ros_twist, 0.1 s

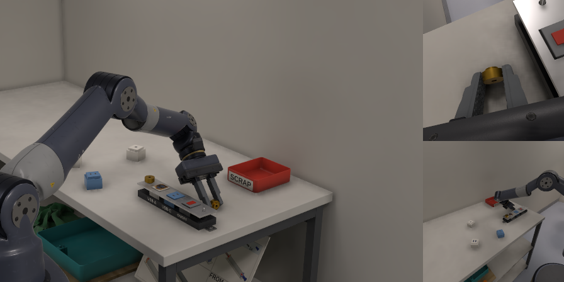R 638 116 16, -1 -70 -71, -100 0 1, 24. Base. Camera -328 -1209 772, 55 76 -34, 82 -58 3

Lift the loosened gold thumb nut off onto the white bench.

twist: {linear: {x: -0.001, y: 0.000, z: 0.030}, angular: {x: 0.00, y: 0.00, z: 0.00}}
gripper: {position: 0.001}
cmd_vel: {linear: {x: 0.000, y: 0.000}, angular: {z: 0.00}}
